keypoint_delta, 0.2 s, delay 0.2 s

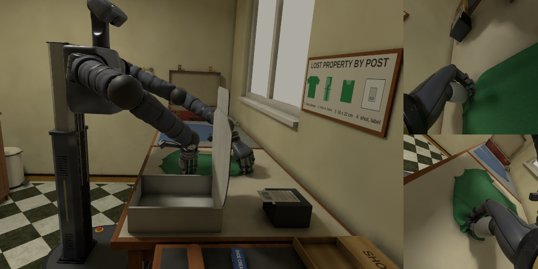R -55 427 1025, 0 100 5, -7 -5 100, 0, tips 15 49 120, 22 57 126, 4 55 125, -12 49 122, -28 51 109. L 209 425 1117, 27 96 5, -39 7 92, 0, tips 16 -46 122, 21 -57 127, 3 -54 125, -13 -48 122, -28 -50 109. Base. Camera 442, 1 23 97, 100 -5 0

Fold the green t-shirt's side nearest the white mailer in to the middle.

R499493501500500499500500499t505526485i498476489m500489495r500501500l500500500 L501501501497499505501499497t505469482i498527488m501511495r500501500l500501500 B500500500
